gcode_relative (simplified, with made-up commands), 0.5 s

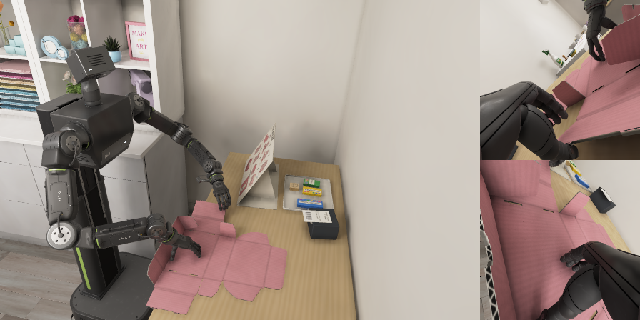R 497 -183 15, 1 -6 -100, 77 64 -3, 81, tips 13 -10 103, 18 89 104, 3 90 104, -11 90 102, -23 88 86. L 548 93 56, 32 -31 -90, -47 77 -44, 34, tips 9 -7 104, 18 -54 106, 4 -54 105, -11 -55 102, -23 -59 92. Base. Camera 945 -1017 979, -24 83 -50, 96 29 3

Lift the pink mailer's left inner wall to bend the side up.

T1 M100 (thumb) -0.2 -1.0 -0.1
T2 G91 G1 X-2.6 Y-15.9 Z19.4 A3.1 B1.2 C-7.2 S22.4
T2 M100 (index) 0.0 9.3 -0.7
T2 M100 (middle) 0.0 7.4 0.1
T2 M100 (ring) 0.0 8.6 0.1
T2 M100 (little) -0.2 8.3 0.0
